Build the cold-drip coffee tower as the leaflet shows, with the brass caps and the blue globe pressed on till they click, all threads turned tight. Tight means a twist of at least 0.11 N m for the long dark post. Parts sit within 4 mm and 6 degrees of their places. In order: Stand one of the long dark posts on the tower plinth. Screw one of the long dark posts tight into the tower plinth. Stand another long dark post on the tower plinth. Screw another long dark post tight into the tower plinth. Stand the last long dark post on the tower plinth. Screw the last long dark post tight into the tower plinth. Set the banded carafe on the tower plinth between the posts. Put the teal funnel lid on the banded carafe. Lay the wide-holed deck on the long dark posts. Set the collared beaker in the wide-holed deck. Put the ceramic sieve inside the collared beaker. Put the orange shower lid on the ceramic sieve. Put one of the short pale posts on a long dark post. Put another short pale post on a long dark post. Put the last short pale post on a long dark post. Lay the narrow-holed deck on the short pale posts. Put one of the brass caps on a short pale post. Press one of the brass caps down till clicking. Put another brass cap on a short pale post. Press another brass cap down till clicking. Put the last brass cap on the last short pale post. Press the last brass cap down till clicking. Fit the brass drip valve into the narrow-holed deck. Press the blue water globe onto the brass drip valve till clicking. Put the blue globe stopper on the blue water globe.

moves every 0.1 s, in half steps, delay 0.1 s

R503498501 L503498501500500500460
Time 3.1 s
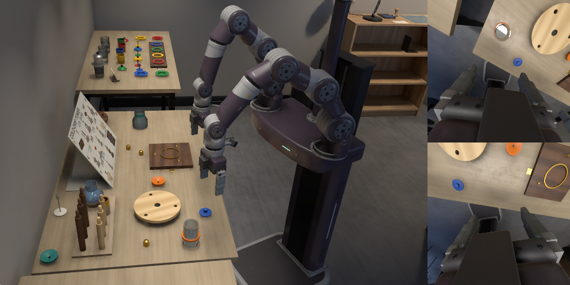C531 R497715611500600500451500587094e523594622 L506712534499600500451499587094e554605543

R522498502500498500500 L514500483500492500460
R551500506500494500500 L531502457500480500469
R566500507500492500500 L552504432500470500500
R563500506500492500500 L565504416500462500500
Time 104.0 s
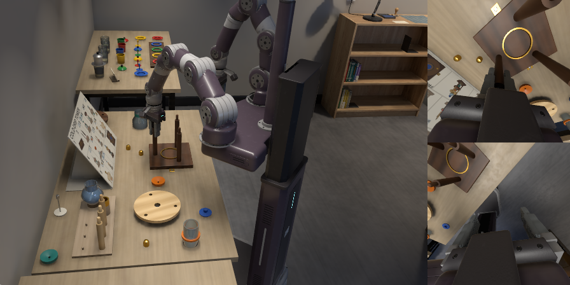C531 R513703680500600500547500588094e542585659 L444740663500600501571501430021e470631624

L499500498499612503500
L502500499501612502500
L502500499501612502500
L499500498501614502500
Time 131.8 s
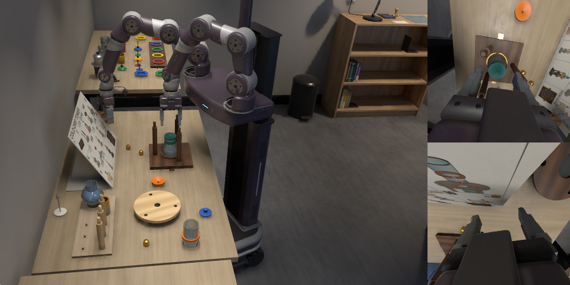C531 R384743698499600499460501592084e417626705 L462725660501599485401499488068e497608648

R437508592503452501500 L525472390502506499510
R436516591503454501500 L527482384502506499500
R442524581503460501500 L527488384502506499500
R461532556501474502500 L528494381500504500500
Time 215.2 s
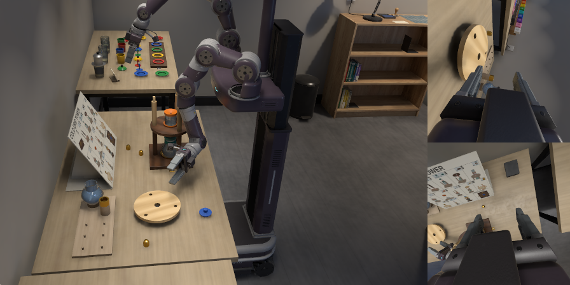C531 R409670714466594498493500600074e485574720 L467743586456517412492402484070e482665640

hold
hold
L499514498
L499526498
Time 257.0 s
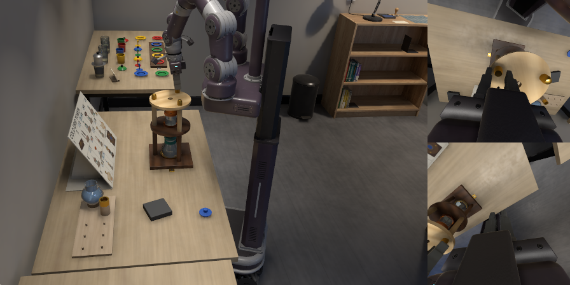C531 R461686735500600500525500597013e502573723 L468687682508600501515500401031e490575648

L500496500499500510500
hold
hold
hold
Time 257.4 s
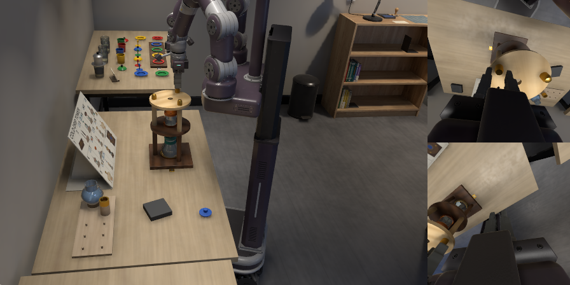C531 R461686735500600500525500597013e502573723 L468687683499600500515500401031e493574648

L501498497500502500482
hold
hold
hold
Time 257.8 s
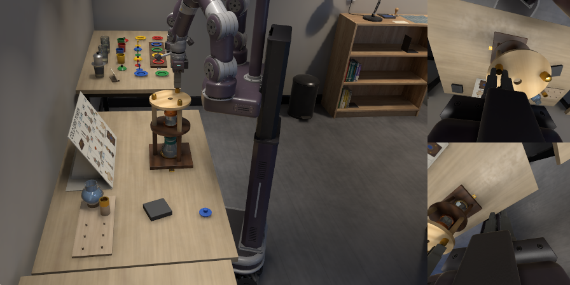C531 R461686735500600500525500597013e502573723 L468687682500600500514500401013e493574648

L502504499
L502510499
L502514499
L502516499
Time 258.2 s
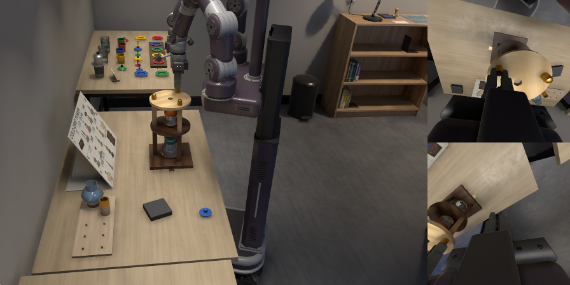C531 R461686735500600500525500597013e502573723 L468688682500600500514500401013e493575649

L503520498
L503526496
L501528497
hold
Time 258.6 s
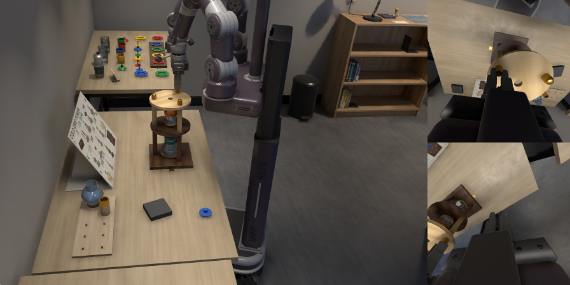C531 R462685735500600500525500597013e502573723 L468689683499600500514500401013e492575649

hold
L501510497
L500492496502498499500
L497472490502492499500
L492458477500486500500
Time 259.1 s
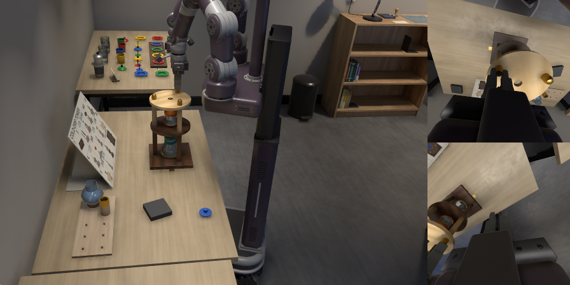C531 R461686735500600500525500597013e502573723 L468689682499600500514500401013e493575649

L476472445500474500500
L458494413500462500500
L450508398500456500500
L449512396498456501500
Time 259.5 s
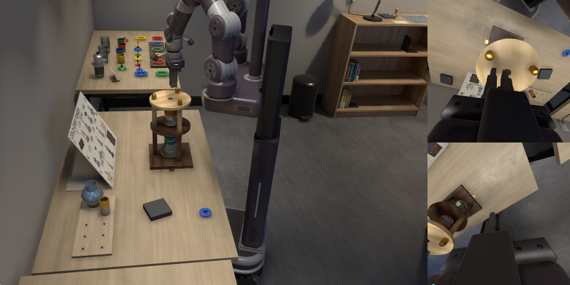C531 R461685735500600500525500597013e502573723 L464683674500600500529501404013e493571640

L450516398498458501500
L450518398498456501500
L451520399498456501500
L451522399497456502500
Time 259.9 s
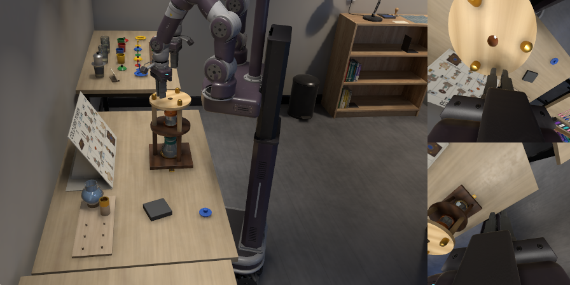C531 R461685735500600500525500597013e502573723 L451686649500600501562501422013e487572632

L450528398497458502500
L451532399497458502540
L452534401497456502540
L453538403498456501524
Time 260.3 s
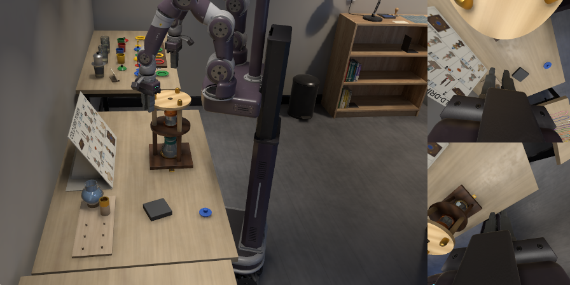C531 R461685735500600500525500597013e502573723 L440692627500600501584501446034e477576623

L454544405498456501500
L453548407497456502500
L453554407497456502500
L456558410497456502500
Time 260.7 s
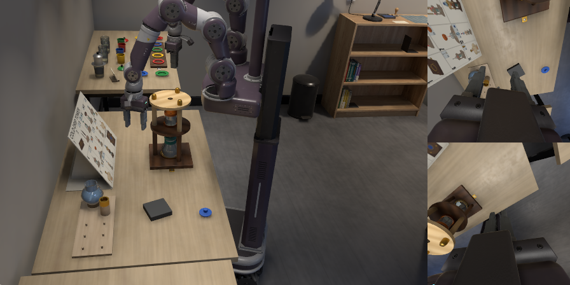C531 R461685735500600500525500597013e502573723 L429702606500600501597500476058e465585612

L458562413498458501500
L458566416498456501500
L459568418497456502500
L459570418497456502500
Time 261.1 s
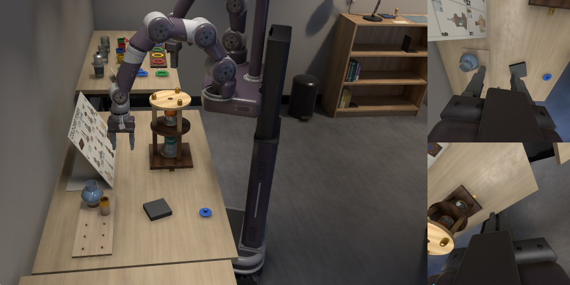C531 R461685735500600500525500597013e502573723 L421714590501600501600499504058e455600599

L460570419498456501500
L460572419498456501500
L463574425497458502500
L466574434497460502500
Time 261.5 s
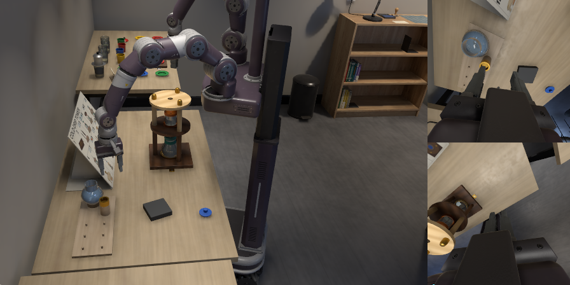C531 R461685735500600500525500597013e502573723 L411731570501600501592499540058e449619588

L478564457497468504500
L490550478497478504500
L496526493498488501500
L500508500498496501500
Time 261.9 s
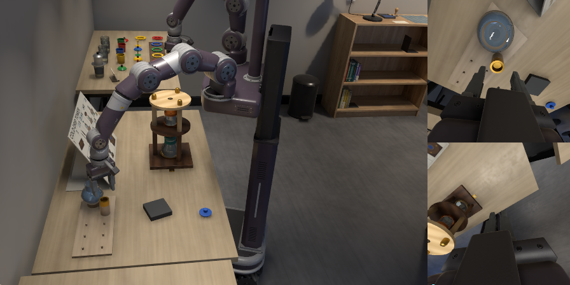C531 R461685734500600500525500597013e502573723 L406746559500600501580499561058e447637582

hold
hold
hold
hold
hold
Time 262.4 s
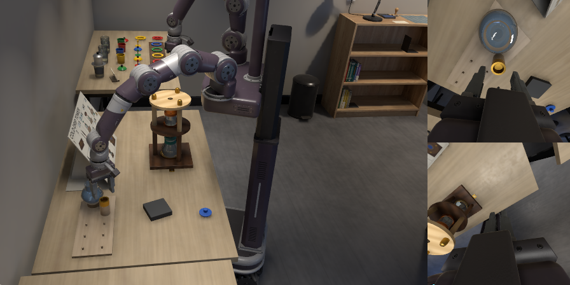C531 R461685735500600500525500597013e502573723 L405747559500600500578500562058e447638582

L502496503
hold
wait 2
L502516499
L501536497
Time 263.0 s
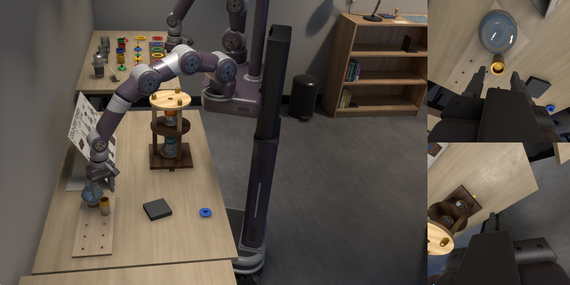C531 R461685735500600500525500597013e502573723 L405747559500600500578500562058e447638583

L502540499
L502534499
L503526501
L501518502499500503470
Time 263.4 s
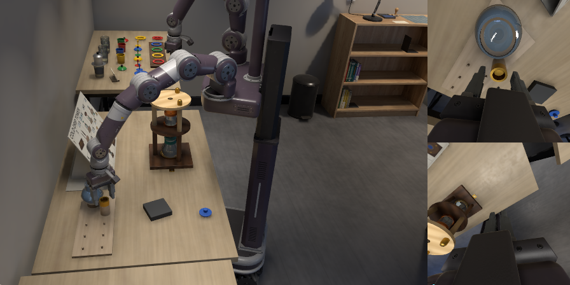C531 R461685735500600500525500597013e502573723 L405754559500600500578500562058e447646582

L501508502
L503500501500500500500
hold
hold
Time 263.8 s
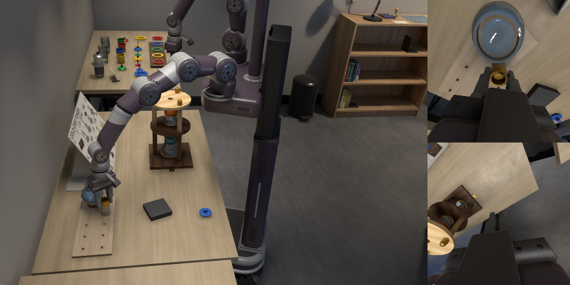C531 R461685735500600500525500597013e502573723 L405758559500600500578500562037e447649582

hold
L501474502
L501450502
L504426503
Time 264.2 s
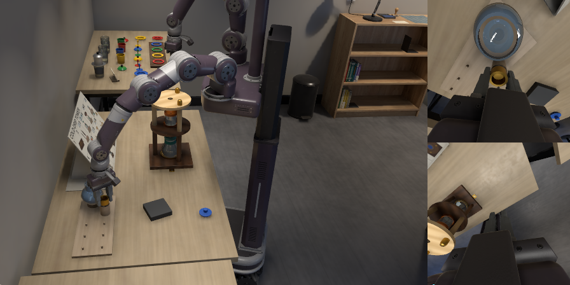C531 R461685735500600500525500597013e502573723 L405755559500600500578500562037e447647582

L505408504
L509394516
L517390530
L526394547
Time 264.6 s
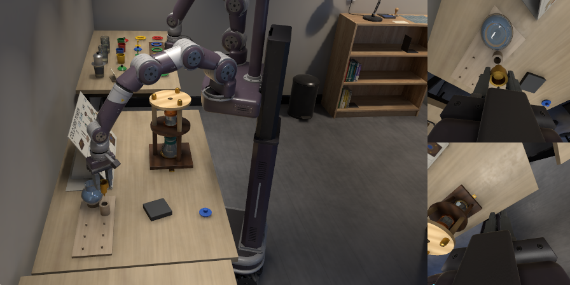C531 R461685735500600500525500597013e502573723 L406735561499600500578501562037e448629583

L536402565
L543414577
L547426584
L550434589
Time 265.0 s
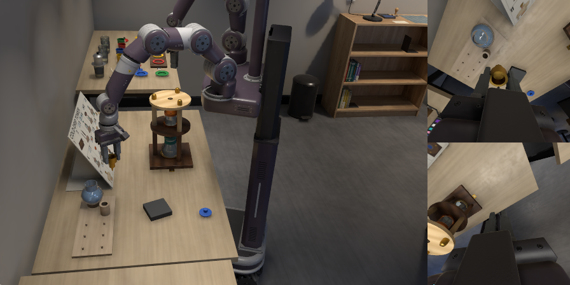C531 R461685735500600500525500597013e502573723 L414715575499600499578501562037e453606592

L551436591
L551436591
L552438593
L552440593
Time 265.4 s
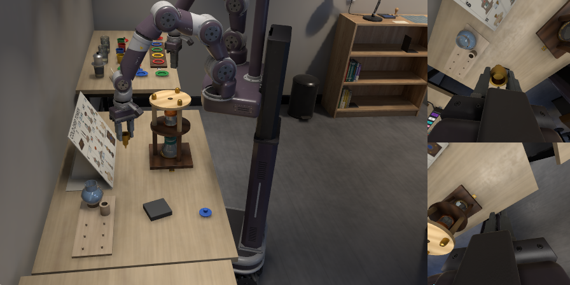C531 R461686735500600500525500597013e502573723 L424702595499600499578501562037e462589605

L553442594
L553444594
L553448594
L554450596
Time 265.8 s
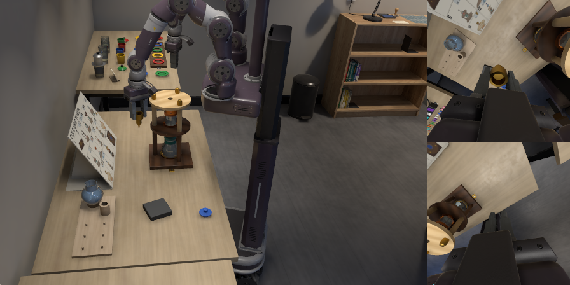C531 R461686735500600500525500597013e502573723 L433691613499600499578501562037e475577617

L554454596
L555458598502500499500
L556460600
L556462600
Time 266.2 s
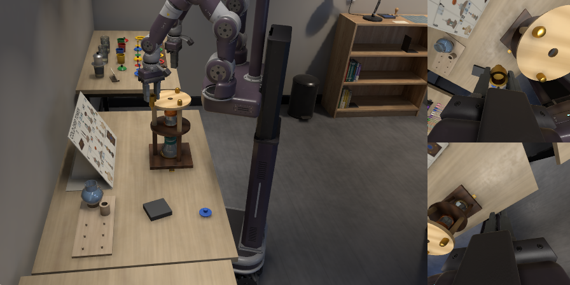C531 R461686735500600500525500597013e502573723 L446680637499600499578501562037e488570626

L556466600
L556472600
L549482592
L536502569
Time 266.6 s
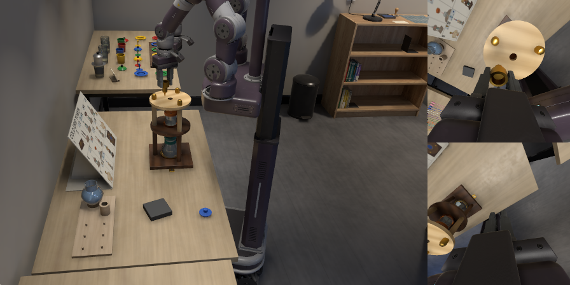C531 R461686735500600500525500597013e502573723 L458674658499600499578501562037e498567630

L522520540
L512518516
L505506504
hold
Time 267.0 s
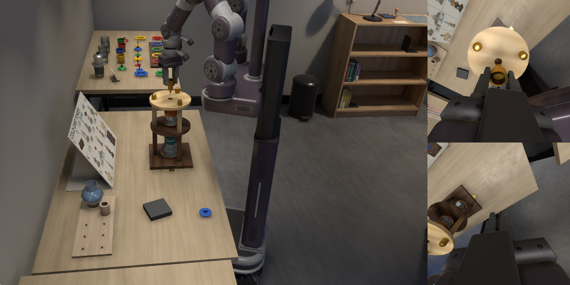C531 R461686735500600500525500597013e502573723 L462677666500600500578500562037e497568635

hold
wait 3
L501498497
hold
hold
